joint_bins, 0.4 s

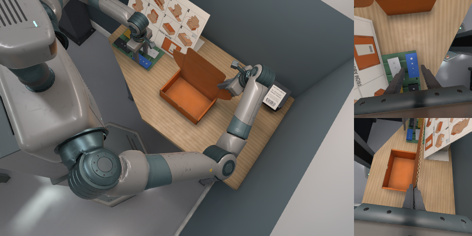R joints 55 18 -46 79 73 -100 -67, 646 -59 1059, -17 38 -91, 92 40 -1, 2. L joints 30 55 -59 124 52 -90 -3, 413 294 923, 0 0 -100, -89 -45 0, 57. Torso joints 916. Base. Camera 180 -358 2099, 20 23 -95, 89 -45 8

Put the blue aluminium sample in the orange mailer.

128 128 128 128 128 128 128 0 122 123 124 116 119 138 123 113 128 128 128 128
